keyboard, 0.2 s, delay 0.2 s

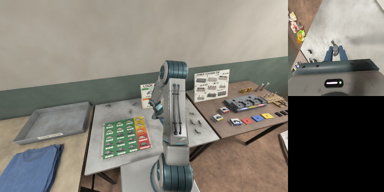R 172 728 445, 41 85 -32, -80 51 31, 20. Base. Camera 788, 0 68 73, 100 0 0

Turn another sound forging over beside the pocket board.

> a8 w8 i7 e4 l4 x2
